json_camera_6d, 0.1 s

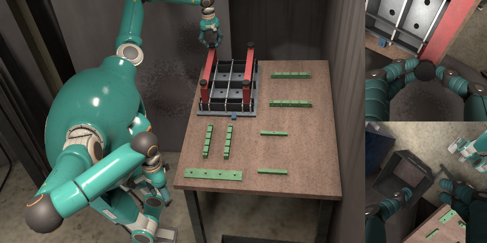R -64 227 1235, 15 71 69, -52 -54 66, 39, tips 0 -29 146, 12 27 147, -12 27 147. L 138 -365 1927, 15 71 69, -96 28 -8, 23, tips 0 21 145, 12 -18 146, -12 -20 146. Base. Camera 1267, -14 -71 -69
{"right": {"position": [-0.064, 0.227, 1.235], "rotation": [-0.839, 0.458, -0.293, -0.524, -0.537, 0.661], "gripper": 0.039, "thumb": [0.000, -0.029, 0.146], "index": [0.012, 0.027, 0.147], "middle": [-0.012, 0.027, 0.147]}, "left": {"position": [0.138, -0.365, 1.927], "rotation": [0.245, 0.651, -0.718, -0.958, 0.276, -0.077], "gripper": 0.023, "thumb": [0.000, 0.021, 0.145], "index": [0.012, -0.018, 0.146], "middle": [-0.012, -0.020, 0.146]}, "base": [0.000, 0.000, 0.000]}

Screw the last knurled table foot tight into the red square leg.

{"right": {"position": [-0.064, 0.228, 1.235], "rotation": [-0.839, 0.458, -0.293, -0.524, -0.537, 0.661], "gripper": 0.039, "thumb": [0.000, -0.029, 0.146], "index": [0.012, 0.028, 0.147], "middle": [-0.012, 0.028, 0.147]}, "left": {"position": [0.137, -0.366, 1.926], "rotation": [0.216, 0.660, -0.719, -0.966, 0.250, -0.061], "gripper": 0.008, "thumb": [0.000, -0.007, 0.131], "index": [0.012, 0.003, 0.137], "middle": [-0.012, 0.004, 0.136]}, "base": [0.000, 0.000, 0.000]}
